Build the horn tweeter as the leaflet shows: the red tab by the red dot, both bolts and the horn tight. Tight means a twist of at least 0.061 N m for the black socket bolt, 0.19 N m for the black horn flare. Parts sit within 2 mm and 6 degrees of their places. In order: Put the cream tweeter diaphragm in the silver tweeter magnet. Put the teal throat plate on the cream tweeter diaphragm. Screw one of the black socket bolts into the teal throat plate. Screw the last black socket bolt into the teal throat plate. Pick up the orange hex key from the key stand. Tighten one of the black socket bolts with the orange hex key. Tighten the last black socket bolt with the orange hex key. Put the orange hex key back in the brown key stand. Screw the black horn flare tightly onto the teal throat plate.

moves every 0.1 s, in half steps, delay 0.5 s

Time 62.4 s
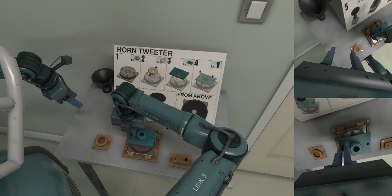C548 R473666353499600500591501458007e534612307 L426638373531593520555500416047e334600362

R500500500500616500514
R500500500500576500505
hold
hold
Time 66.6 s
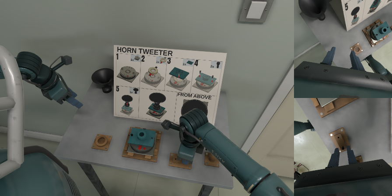C548 R522673331500600499536501593024e557610266 L426638373531593520555500416047e334599362

hold
hold
hold
hold
hold
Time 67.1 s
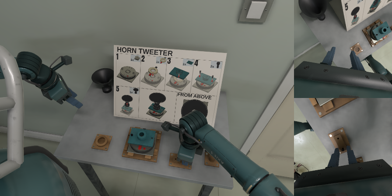C548 R522674331500600499536500593019e557610266 L426638373531593520555500416047e334599362

hold
R500488500
R498474500500498500500e502486502
R496458504500490500500e504478502
R490450505500476500500
R479456512500452500500
R471468518500428500500
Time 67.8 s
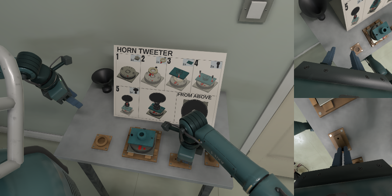C548 R522674331500600499536501593007e557610266 L426638373531593520555500416047e334599362

R462478521498410500500
R460484525498402500500
R458488525500400500500
R458490525500400500500
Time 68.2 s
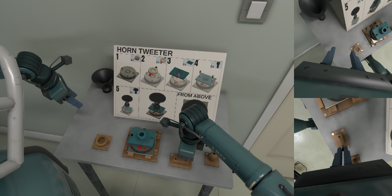C548 R520666332500600500525500597007e558606268 L426638373531593520555500416047e334599362

R458488523500398500500e482488545
R458486525498398500500
R458486525500398500500
R458488525500398500500
